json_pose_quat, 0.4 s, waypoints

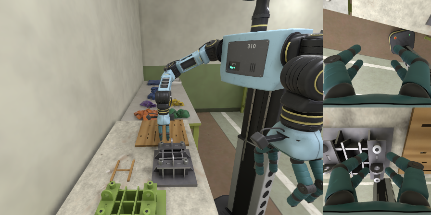R 427 -185 133, -1 0 -100, -44 -90 1, 36, tips 18 -26 131, 19 26 131, -19 25 131, -19 -26 131. L 422 379 311, 0 0 -100, -24 -97 0, 63, tips 19 39 131, 19 -40 131, -19 -40 131, -19 40 131. Base. Camera 757 512 583, -39 -85 -35, -90 43 -3
{"right": {"position": [0.427, -0.185, 0.133], "rotation": [0.003, 0.974, -0.224, -0.007], "gripper": 0.036, "thumb": [0.018, -0.026, 0.131], "index": [0.019, 0.026, 0.131], "middle": [-0.019, 0.025, 0.131], "ring": [-0.019, -0.026, 0.131]}, "left": {"position": [0.422, 0.379, 0.311], "rotation": [0.002, -0.993, 0.121, 0.001], "gripper": 0.063, "thumb": [0.019, 0.039, 0.131], "index": [0.019, -0.040, 0.131], "middle": [-0.019, -0.040, 0.131], "ring": [-0.019, 0.040, 0.131]}, "base": [0.000, 0.000, 0.000]}

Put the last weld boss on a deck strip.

{"right": {"position": [0.427, -0.185, 0.208], "rotation": [-0.001, 0.974, -0.224, -0.001], "gripper": 0.037, "index": [0.019, 0.027, 0.131], "middle": [-0.019, 0.026, 0.131]}}
